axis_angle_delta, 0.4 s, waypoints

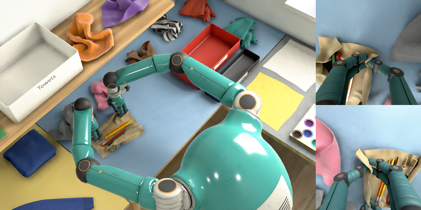R 611 -26 28, -4 1 -100, -100 2 4, 0, tips 0 -5 143, 12 6 144, -12 6 145. L 621 136 14, -3 0 -100, 100 0 -3, 0, tips 0 6 142, 12 -9 144, -12 -8 144. Base. Camera -263 627 1614, 39 -41 -82, -76 -65 -4

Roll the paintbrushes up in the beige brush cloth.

right position: 0.1 0.0 0.0; thumb: 0.0 0.8 -0.4; index: 0.0 -0.8 -0.3; middle: 0.0 -0.8 -0.3
left position: 0.1 0.0 -0.2; rotation: 0.43 -0.37 0.82 0.1; gripper: 0.0; thumb: 0.0 -0.9 -0.4; index: 0.0 0.8 -0.3; middle: 0.0 0.7 -0.3
